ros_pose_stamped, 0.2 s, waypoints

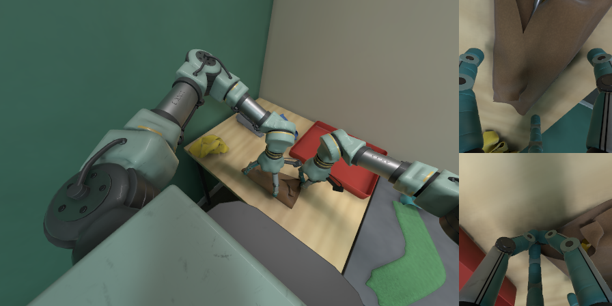R 522 3 18, 0 -1 -100, -56 83 0, 1, tips 0 -1 147, 3 8 147, -13 6 144. L 431 146 44, 0 0 -100, -55 -83 -1, 142, tips 0 82 147, 71 -41 146, -71 -41 147. Base. Camera 86 50 590, 49 41 -77, 64 -77 0
right_pose: {position: {x: 0.5223, y: 0.0031, z: 0.0177}, orientation: {x: 0.293, y: -0.956, z: 0.002, w: 0.001}}
right_gripper: {position: 0.0005}
right_thumb: {thumb_x: 0.0000, thumb_y: -0.0015, thumb_z: 0.1470}
right_index: {index_x: 0.0033, index_y: 0.0085, index_z: 0.1475}
right_middle: {middle_x: -0.0129, middle_y: 0.0061, middle_z: 0.1436}
left_pose: {position: {x: 0.4312, y: 0.1458, z: 0.0437}, orientation: {x: -0.958, y: 0.287, z: -0.001, w: 0.002}}
left_gripper: {position: 0.1421}
left_thumb: {thumb_x: 0.0000, thumb_y: 0.0818, thumb_z: 0.1465}
left_index: {index_x: 0.0708, index_y: -0.0407, index_z: 0.1465}
left_middle: {middle_x: -0.0707, middle_y: -0.0407, middle_z: 0.1466}
base: {forward: 0.0000, left: 0.0000, turn_left: 0.000}

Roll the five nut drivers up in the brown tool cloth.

right_pose: {position: {x: 0.5226, y: 0.0032, z: 0.0174}, orientation: {x: 0.293, y: -0.956, z: 0.003, w: 0.001}}
right_gripper: {position: 0.0020}
right_thumb: {thumb_x: 0.0000, thumb_y: 0.0099, thumb_z: 0.1406}
right_index: {index_x: -0.0090, index_y: -0.0049, index_z: 0.1382}
right_middle: {middle_x: -0.0060, middle_y: 0.0034, middle_z: 0.1403}
left_pose: {position: {x: 0.4309, y: 0.1460, z: 0.0317}, orientation: {x: -0.958, y: 0.287, z: -0.002, w: 0.003}}
left_thumb: {thumb_x: 0.0000, thumb_y: 0.0824, thumb_z: 0.1468}
left_index: {index_x: 0.0705, index_y: -0.0403, index_z: 0.1471}
left_middle: {middle_x: -0.0703, middle_y: -0.0404, middle_z: 0.1472}
base: {forward: 0.0001, left: 0.0001, turn_left: 0.000}
